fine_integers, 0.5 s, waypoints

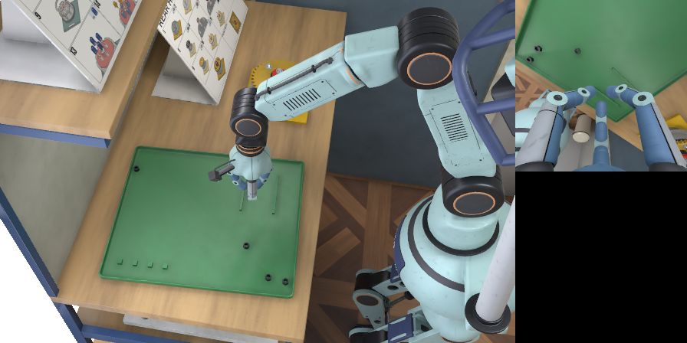R 429 28 133, 0 0 -100, 26 -97 0, 18, tips 0 -18 147, 15 8 146, -15 8 146. Base. Camera 290 795 1255, 9 -59 -81, -98 -17 1
42886,2775,13328,31122,4072,-69,1829,0,-1765,14667,1487,804,14635,-1458,850,14625,0,0,0

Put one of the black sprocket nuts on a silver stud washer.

42412,10012,12901,31085,4853,-76,1961,0,-1784,14733,1597,852,14672,-1551,899,14660,-6,8,0
